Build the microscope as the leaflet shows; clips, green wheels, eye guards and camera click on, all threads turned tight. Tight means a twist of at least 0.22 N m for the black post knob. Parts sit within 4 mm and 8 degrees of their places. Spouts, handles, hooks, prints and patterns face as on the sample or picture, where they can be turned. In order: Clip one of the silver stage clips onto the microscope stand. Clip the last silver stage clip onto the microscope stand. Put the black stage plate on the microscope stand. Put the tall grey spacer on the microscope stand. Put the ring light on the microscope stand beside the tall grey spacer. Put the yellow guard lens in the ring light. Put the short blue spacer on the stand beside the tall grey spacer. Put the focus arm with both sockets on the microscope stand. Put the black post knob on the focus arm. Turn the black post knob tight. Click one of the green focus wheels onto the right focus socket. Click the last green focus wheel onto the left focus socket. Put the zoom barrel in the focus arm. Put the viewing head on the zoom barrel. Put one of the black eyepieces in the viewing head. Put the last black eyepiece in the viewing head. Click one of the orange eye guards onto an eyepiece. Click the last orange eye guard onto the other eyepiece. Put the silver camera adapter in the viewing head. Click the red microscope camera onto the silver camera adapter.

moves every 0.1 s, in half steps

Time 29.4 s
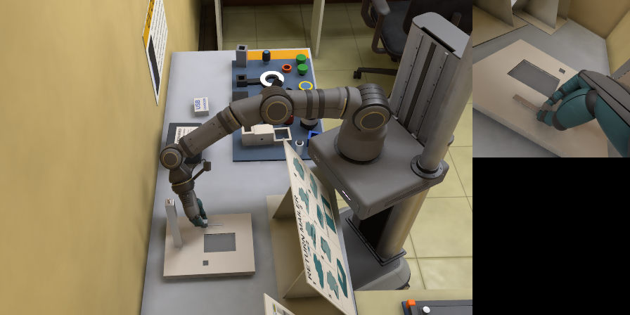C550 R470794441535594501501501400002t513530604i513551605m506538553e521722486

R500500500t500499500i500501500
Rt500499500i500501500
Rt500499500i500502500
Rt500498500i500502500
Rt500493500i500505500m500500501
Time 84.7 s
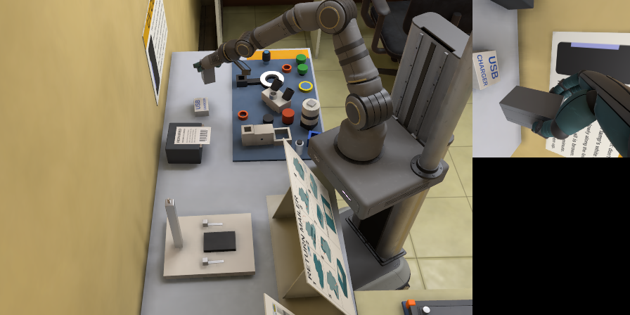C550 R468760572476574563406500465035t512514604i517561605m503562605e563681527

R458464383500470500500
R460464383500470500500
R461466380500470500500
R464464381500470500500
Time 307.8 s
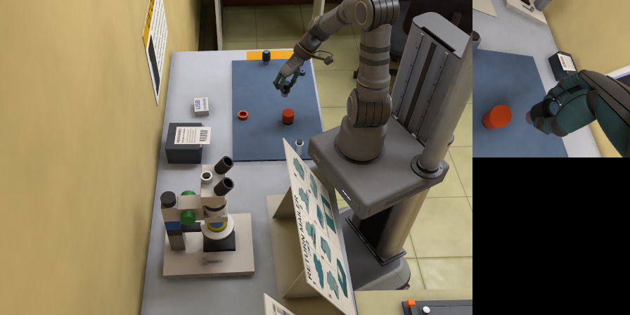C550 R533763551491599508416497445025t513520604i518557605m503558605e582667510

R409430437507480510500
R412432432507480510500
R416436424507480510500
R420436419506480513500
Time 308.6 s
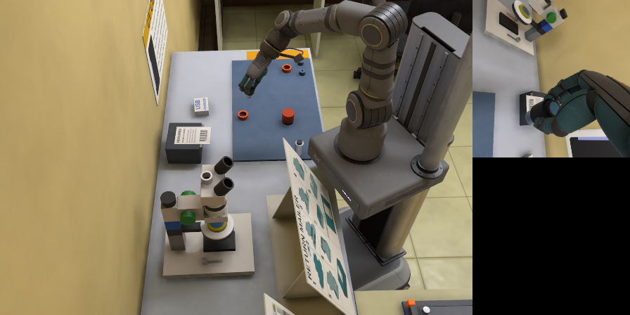C550 R504739523476596512433492427025t513520604i518557605m503558605e582664488

R454444392503482512500
R460446391503482512500
R469448386503482512500
R477448384503482512500
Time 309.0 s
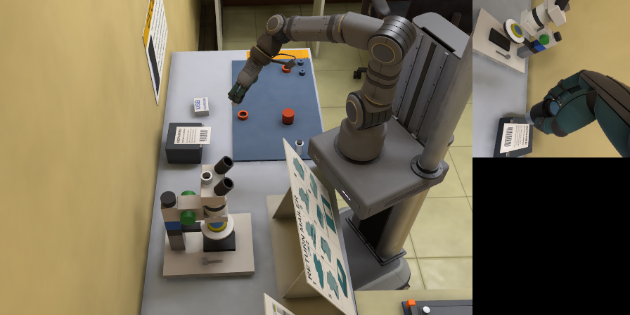C550 R497729503467594512442490419025t513520604i518557605m503558605e585666476

R487448383503482512500e536518438
R495450381503482512500e539522439
R502452383501482512500e544524444
R507452381501480512500e548526451
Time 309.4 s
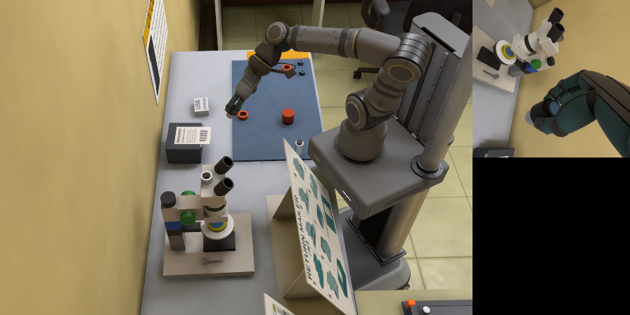C550 R495720482460591510452488413025t513520604i518557605m503558605e593669465

R512450384501480512500e549528459
R516450383501480512500e548528465
R516450383501480512500e545526475
R514450383500480515500e539522483
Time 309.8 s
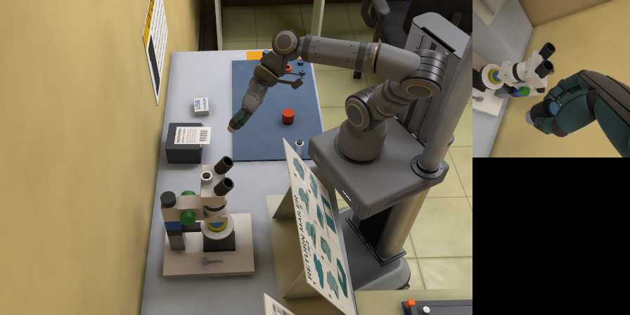C550 R498712463453588506462487408025t513520604i518557605m503558605e601674458

R512454388500480515500e530518489
R509462395499480513500e523512491
R509482408499482511500e517510495
R506500426498484509500e513506496
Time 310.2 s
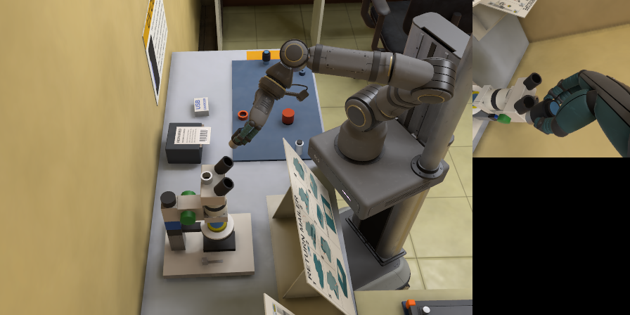C550 R500704441445583500476484404025t513520604i518557605m503558605e606677456

R497514453500490506500e504502501
R490520478
hold
R494508502
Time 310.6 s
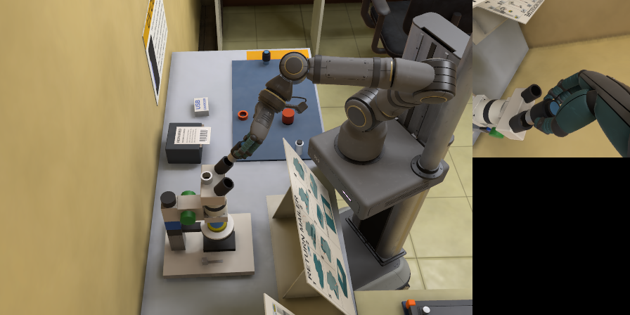C550 R499707434443582497481484403025t513520604i518557605m503558605e606677457

hold
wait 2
Rm501492497
hold
hold
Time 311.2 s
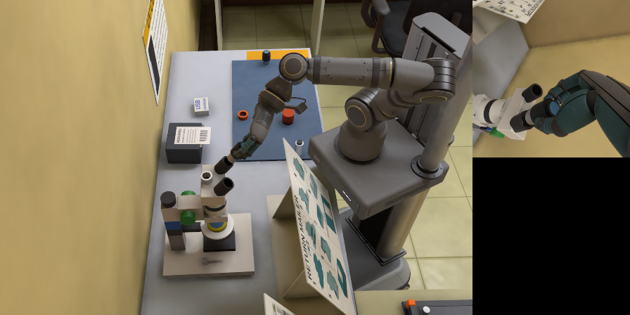C550 R499707434442582497481484403025t513520604i518557605m503558605e606677457

R497500503
hold
hold
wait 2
R494500500500500494500
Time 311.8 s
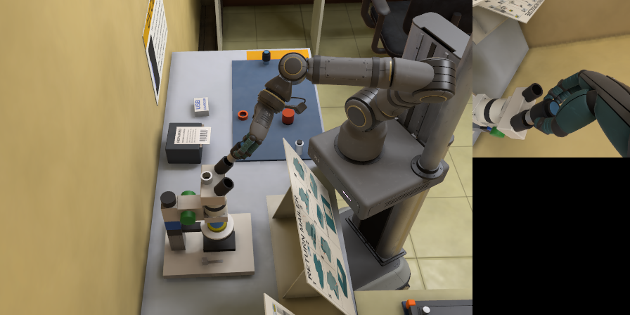C550 R499707435443582497481484403025t513520604i518557605m504558605e606677457

R490502501501500487500
R486502502501500481500
R486502502501500481500
R488504501
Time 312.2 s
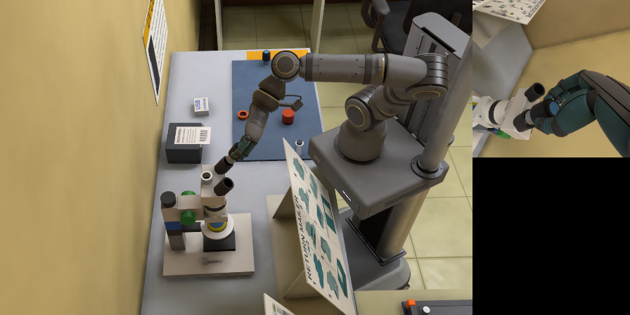C550 R498708435450587498480486403025t513520604i518557605m504558605e601675458

R490506501498500494500
R492502500
R492498500
R496498501500500508500
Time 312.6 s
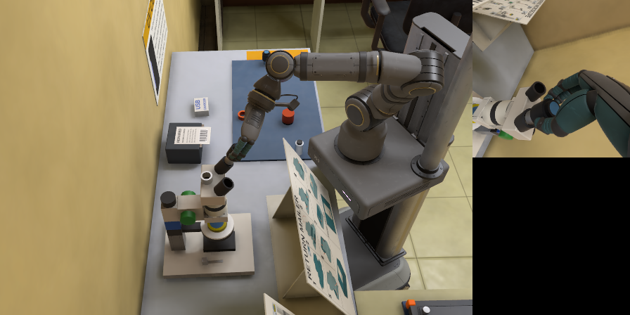C550 R496709434453588497479486403025t513520604i518557605m504558605e599673459

R501504502501500516500
R505508503500500521500e532516489
R505510503500500521500
R501510502500500515500
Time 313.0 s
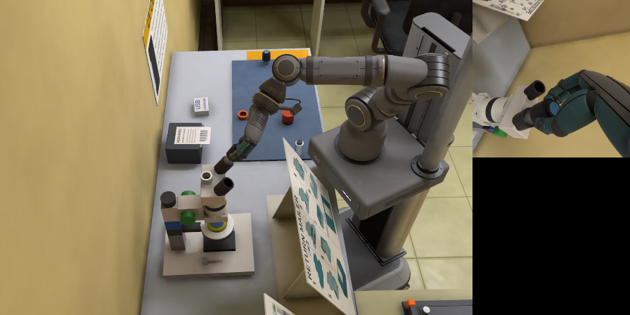C550 R497710435443582497481484403025t513520604i518557605m504558605e603676458

R496510501
R494510500
R492510500
R492508500
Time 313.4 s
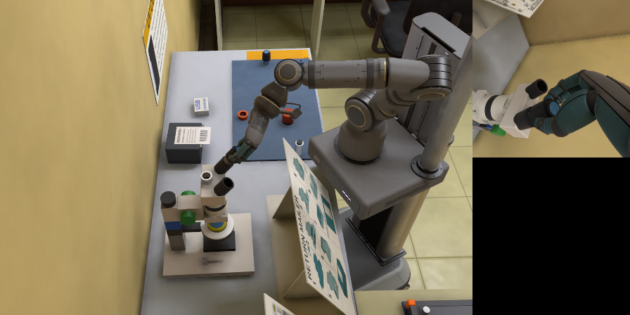C550 R496711435441580498481483403025t513520604i518557605m504558605e604676458

R492508500
R494508500
R494510500
R492510502
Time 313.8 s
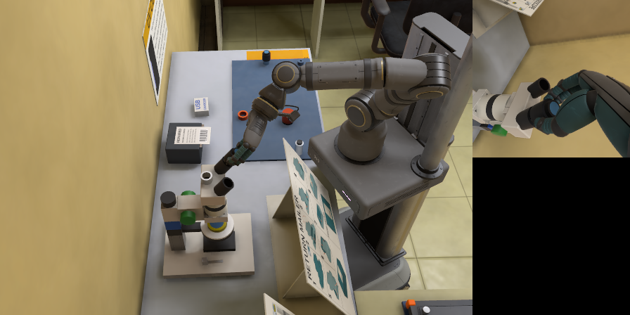C550 R495713434441581497481483403025t513520604i518557605m504558605e603675458

R492508502
R494506502
hold
hold
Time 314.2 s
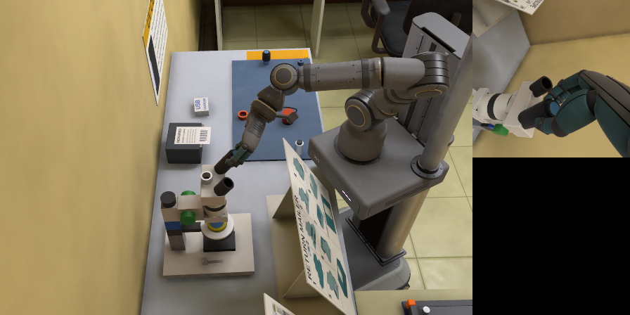C550 R494714434441580497481483403025t513520604i518557605m504558605e602675459

hold
Rt501514497i499491498m500494498
Rt500505499i500497499m500498499
Rt500499500i500501500m500501500
Rt500499500i500501500
Rt500499500i500502500m500502500
Rt500498500i500502500m500503500
Rt500495500i500506500m500506500
Rt500494500i500506500m500506500
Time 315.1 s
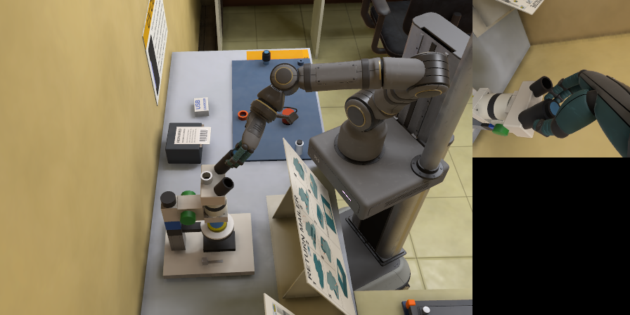C550 R494714434441580498481483403033t512516605i518561605m504562605e602675459

Ri500505500
Rt500498500
Rm500501500
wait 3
R511482501
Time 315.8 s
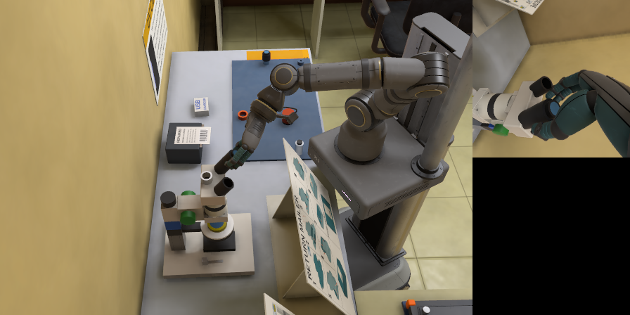C550 R494714434441580498481483403042t512512605i518566605m504566605e602675459

R520464505
R520446519499506498500e523516485
R507442540499514496500t500498500i499503500m500503500
R485458571500526492500
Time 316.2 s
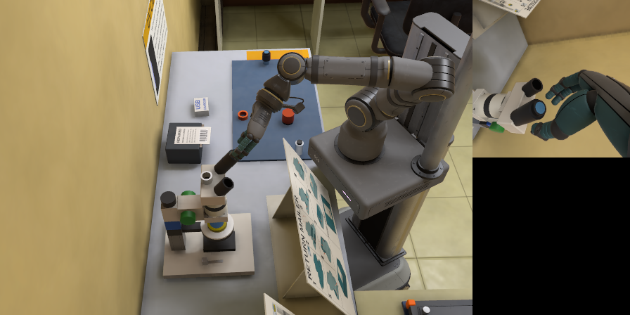C550 R497708436441581499480483404042t512512605i518566605m504566605e606677457

R468482599499534488500e475496493
R460512615498540486500i500501500e465492495
R460532622496542487500e462490498
R464546621497540488500e461488503
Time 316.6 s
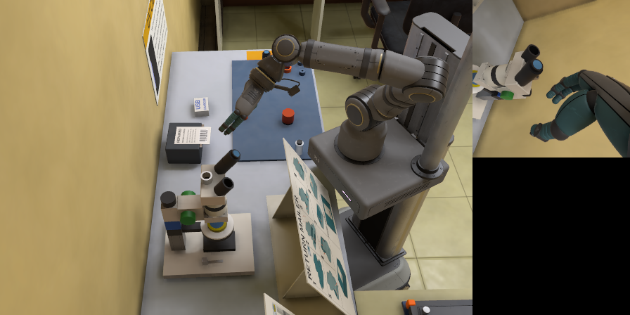C550 R492707457449585511456485412046t512510605i517569605m503569605e600676456

R466548620497540488500e459486508
R470552621497538488500e456482515
R475552622497538488500e454480522
R477552623497538488500e453480530
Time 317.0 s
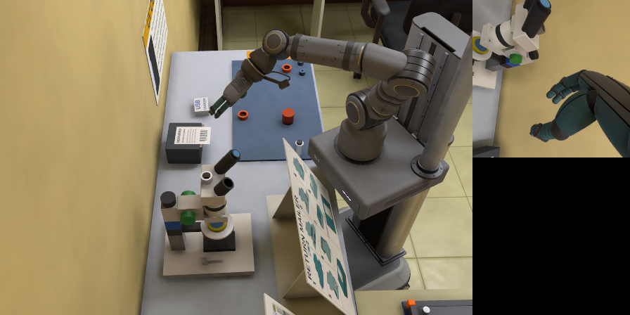C550 R487716479459589519435486425046t512510605i518569605m503569605e592672459

R481552622495536491500e453478539
R484550623495536491500e453478547
R488550624493536491500e456476556
R492550625493536491500e459478568
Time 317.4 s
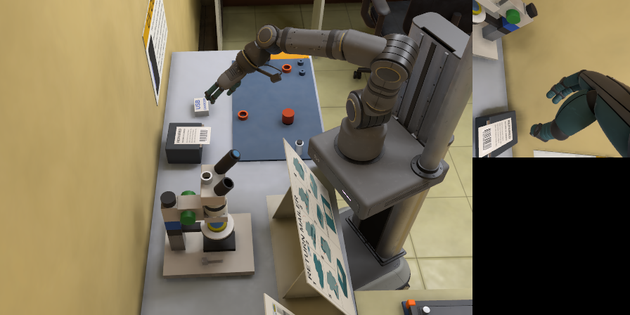C550 R484725501470592524419488442046t512510605i518569605m503569605e584668467

R496548624493536491500e465480581
R499548625493536491500e473482593
R502548624491536492500e483486609
R505548626492534494500
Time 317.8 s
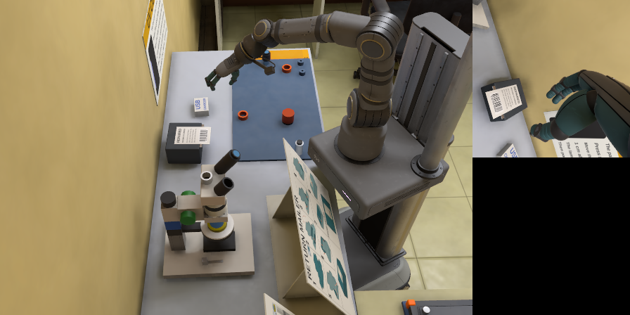C550 R485735524480595525408491462046t512510605i518569605m503569605e578665484

R509546624492534494500
R513546625493534496500
R515548625493534496500
R519550624493534496500
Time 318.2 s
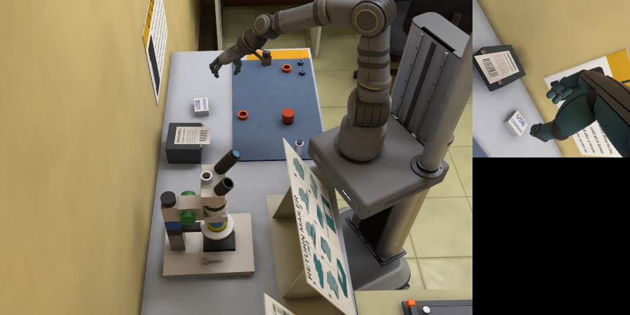C550 R487743546488597523402492483046t512510605i518569605m503569605e579666507

R523550622491534496500
R529548623491534496500
R533546622491534496500
R535546621491534496500
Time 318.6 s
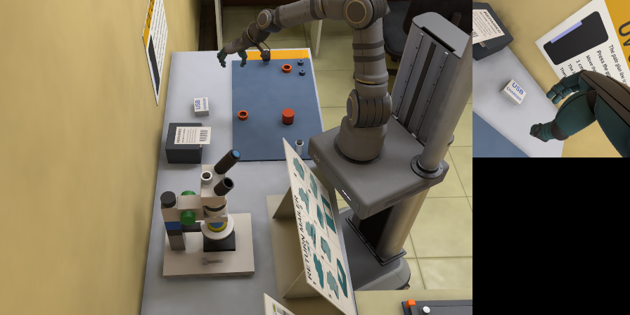C550 R492752569495598518400494505046t512510605i518569605m503569605e577672520

R538548618491534496500
R543548619491534498500
R546546618491534498500
R550546615492532500500
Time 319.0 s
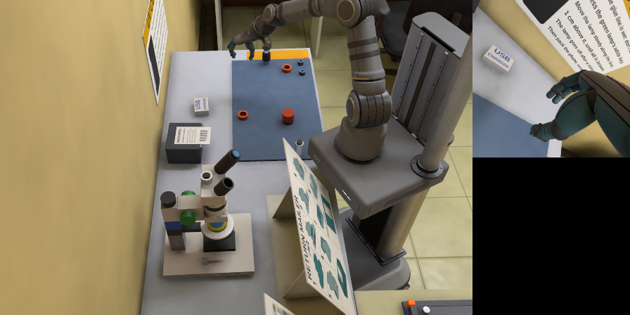C550 R499760587499599513403496523046t512510605i518569605m503569605e575679531

R552546614490532501500
R555548613490534501500
R559546610492534500500
R559546604492534502500
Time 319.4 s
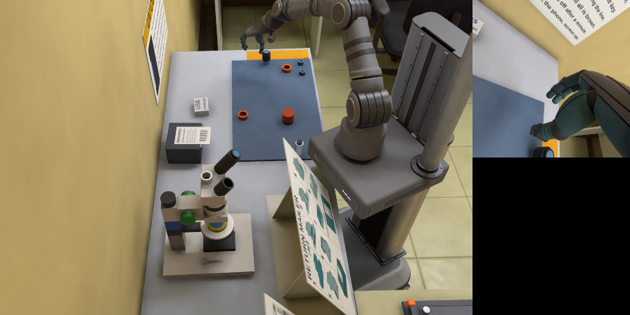C550 R509768608501600506410498543046t512510605i518569605m503569605e574688540

R559544597492530502500
R553540583492526502500
R544536564494520502500
R526534538498514501500
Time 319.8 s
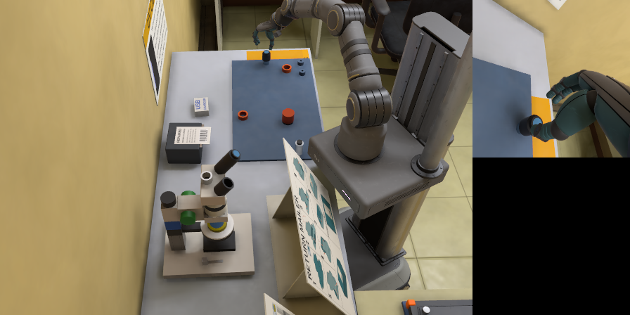C550 R520777626500600500420500560046t512510605i518569605m503569605e573699548

R511530516
R501520502
hold
hold
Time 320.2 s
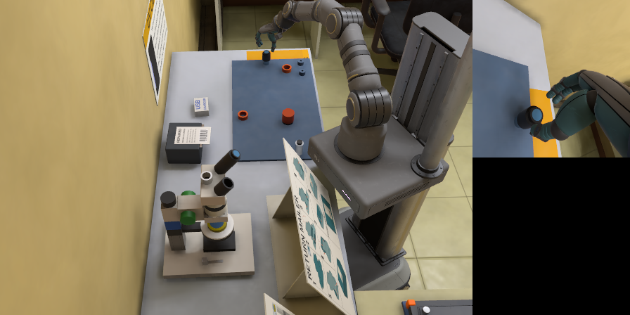C550 R522781629500600500422500562046t512510605i518569605m503569605e573703549

R499498498
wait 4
R499498496
hold
hold
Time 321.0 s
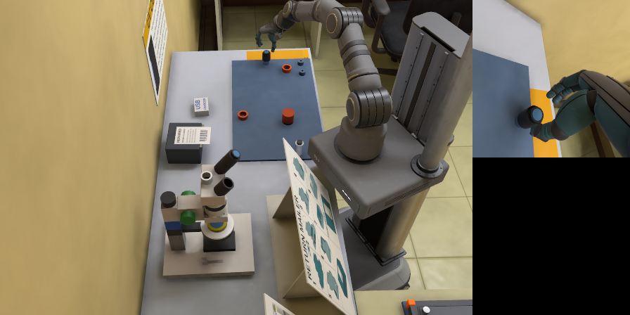C550 R522781628500600500422500562046t512510605i518569605m503569605e573702549

hold
R499512498
R499528498
R499540498
R499540498
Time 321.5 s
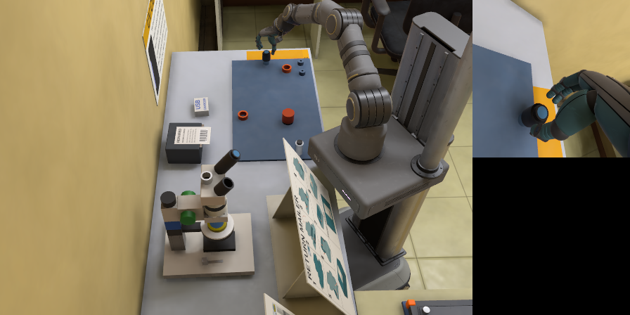C550 R522785628500600500422500562046t512510605i518569605m503569605e573704550

R499534498
R499524498
R498514499
hold
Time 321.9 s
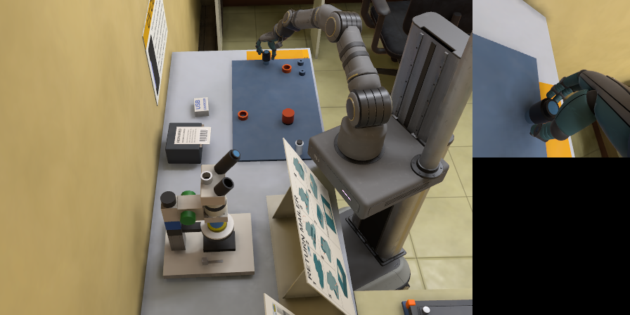C550 R522791628500600500422500562046t512510605i518569605m503569605e574707551

hold
Rt500503500i500497500m500497500
Rt500505500i500495500m500495500
Ri500495500
Rt500505500i500495500m500495500
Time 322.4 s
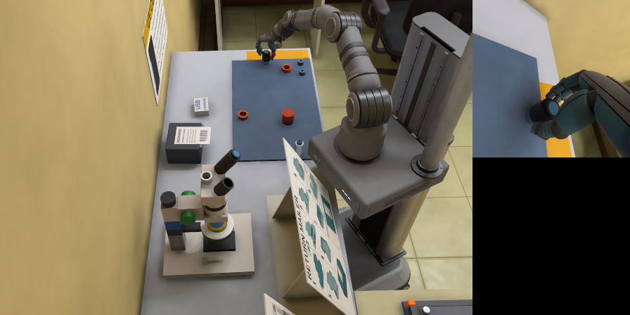C550 R522791628500600500422500562039t512514605i518565605m504565605e573708551

Rt500504500i500495500m500495500
Rt500504500i500495500m500495500
Rt500504500i500495500m500495500
Rt500504500i500495500m500495500
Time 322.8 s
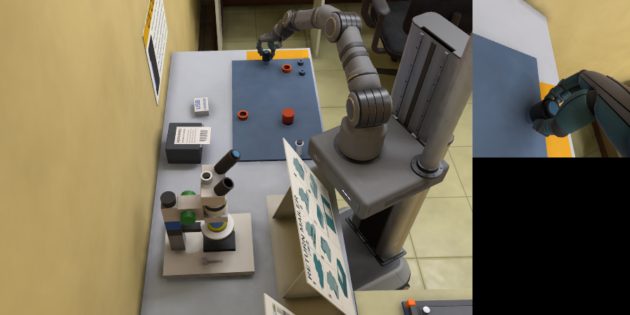C550 R522791628500600500422500562030t512517605i517560605m504560605e573708551

Rt501500500i501500500m500495500
Rt500501500i500499500m500501500
Rt501509498i500495499m500499499
Rt501516496i499490497m500497498
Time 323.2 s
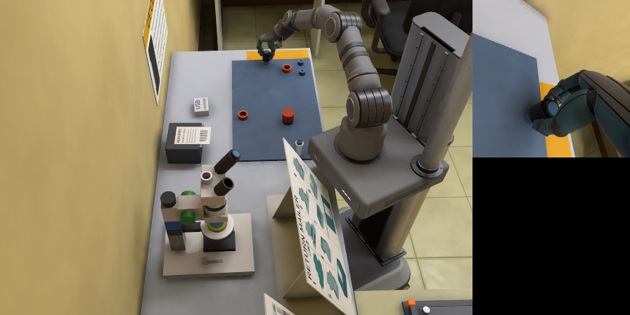C550 R522791628500600500422500562028t513518605i518558605m504558605e573708551

Ri500491498
Ri500490498m500495499
Rt501514497
hold
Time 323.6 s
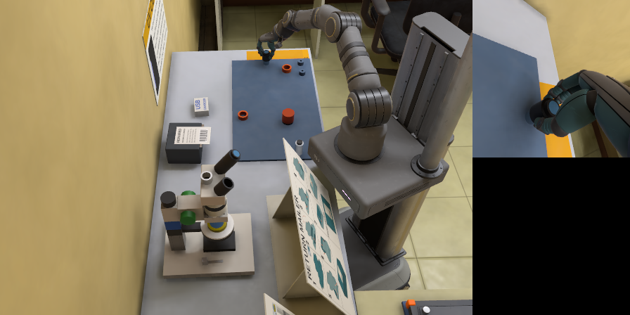C550 R522791628500600500422500562025t513520604i518558606m503558605e573708551

Ri499490497
Rt501515496
R499496498t501516496i499490497m500495498
R499484498
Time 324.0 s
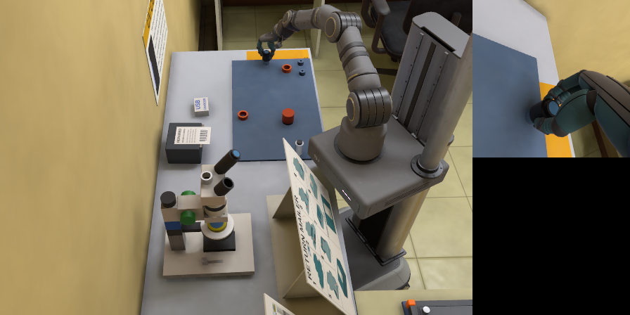C550 R522791628500600500422500562025t513520604i518557605m503557605e573708551

R496468495t501517496i499489497
R481456485502498501500
R460454470502494501500
R434454450505490503500t502519494i499488496m501494498
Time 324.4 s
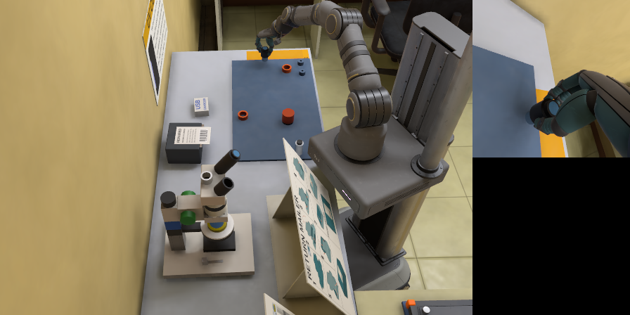C550 R519784626499600501421499561025t512520604i518557605m503557605e573703549

R416454433505486503500
R406454421507484504500
R407454414507484504500t502519495
R410454411507484504500
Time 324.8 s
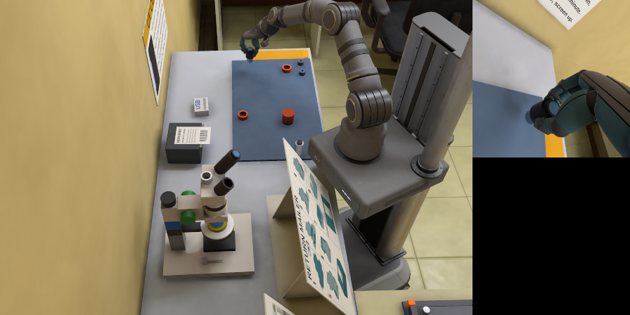C550 R506777616498600504416496555025t512520604i518557605m504557605e569694543

R411454407506484505500
R417454405506484505500
R420454402506484505500
R423454399507484504500
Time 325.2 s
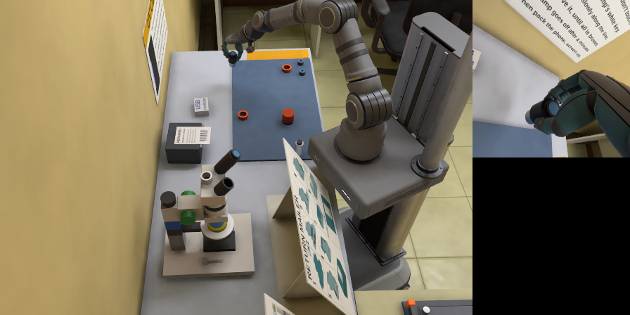C550 R488768597494599508411491545025t512520604i517557605m504557605e565686535

R426454396507484504500
R432454393506484505500
R435452392506482505500
R439452391506482507500
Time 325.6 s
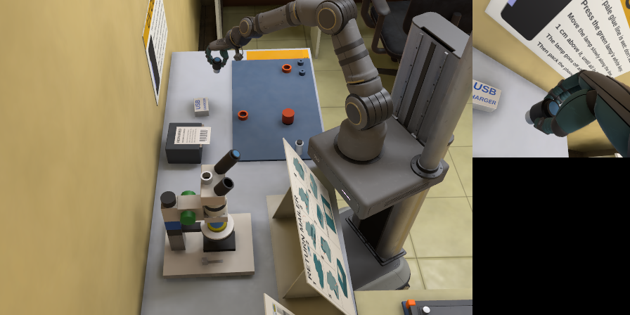C550 R477761581490599511408487536025t512520604i517557605m504557605e562680526

R445452389506484507500
R450454385506484507500
R454452384506484507500
R457452381506482507500
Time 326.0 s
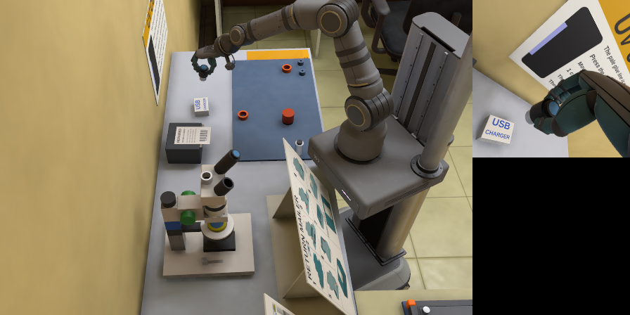C550 R466752558484598515405481524025t512520604i517557605m504557605e561674516

R464452381506482507500
R470452380504482505500
R473452379504482505500
R479450377504482507500
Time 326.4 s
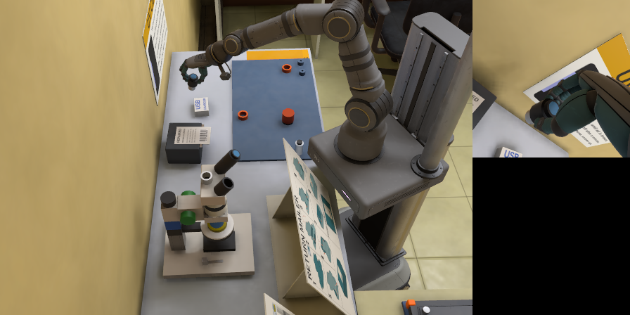C550 R460743537479597516404477513025t512520604i517557605m504557605e563670505

R483452376504484507500
R489450376505484509500
R494450377504482507500
R500450377504482507500
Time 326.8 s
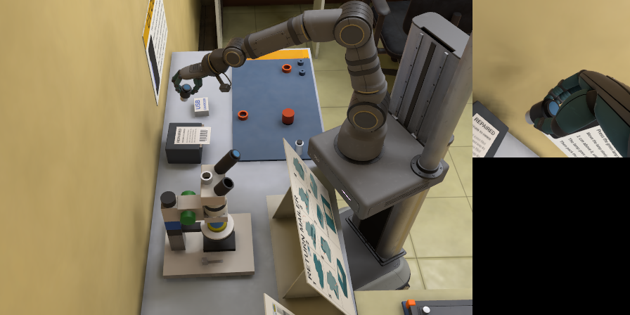C550 R458734514472595516404472502025t512520604i517557605m504557605e567667495

R506450377504482507500
R510450376505482509500
R516450377505482509500
R521450377504482507500
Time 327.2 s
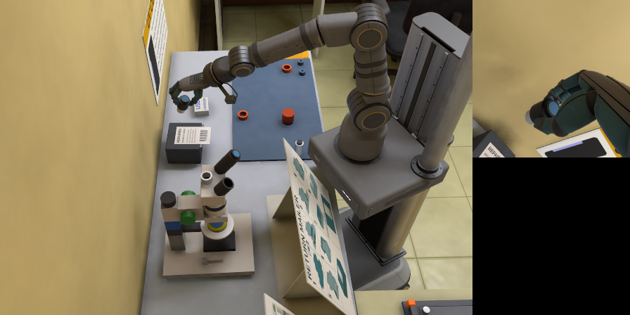C550 R459725492466593515406467490025t512520604i517557605m504557605e574665490

R526450380502482508500
R531448383502482508500
R537448383503482510500
R544448385503482510500
